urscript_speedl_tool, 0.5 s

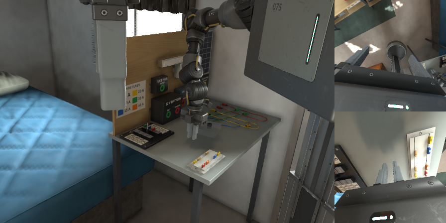R 135 578 1120, 0 100 0, 78 0 -63, 16. L -57 82 286, 0 100 0, -25 0 97, 110. Base. Camera 1453, 2 38 92, 100 -5 0

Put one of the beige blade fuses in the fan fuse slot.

speedl(in_tool([0.000, 0.146, 0.060, 0.00, 0.00, 0.00]), a=5) # right
rq_move(219) # right
speedl(in_tool([0.000, 0.000, 0.000, 0.00, 0.00, 0.00]), a=5) # left
rq_move(0) # left
set_base([0.000, 0.000, 0.000])
